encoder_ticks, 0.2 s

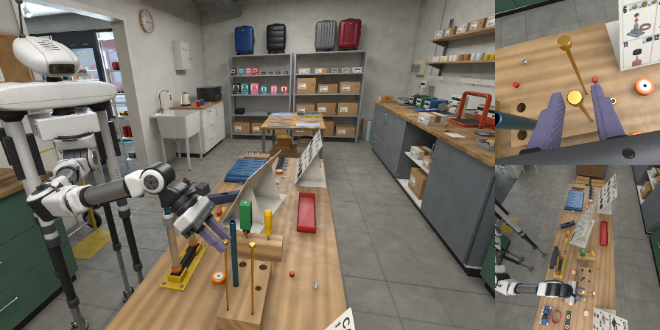R joints 32 86 -71 70 -106 63 7, 998 88 284, 61 33 -72, 50 -87 2, 30. Torso joints 681. Base. Camera 1414 -251 685, -65 68 -35, 73 68 -3
2414,3030,1239,2850,844,2765,2123,30,681,0,0,2048

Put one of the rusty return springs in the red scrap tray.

2414,3031,1240,2850,845,2766,2124,30,681,0,0,2048
